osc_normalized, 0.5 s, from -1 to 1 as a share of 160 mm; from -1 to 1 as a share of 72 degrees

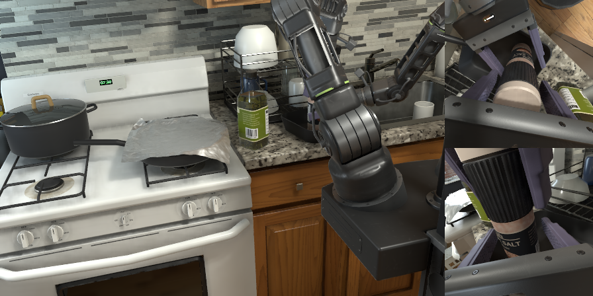R 537 67 92, 44 85 -30, 89 -46 0, 86. L 534 59 166, 19 9 -98, -45 89 0, 80. Camera -724 637 581, 90 -18 -41, -23 -97 -7

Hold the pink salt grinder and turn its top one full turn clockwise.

[0.002, -0.004, 0.000, 0.000, 0.000, 0.000, -0.56, -0.019, -0.010, 0.000, -0.131, 0.087, 0.770, -0.46]
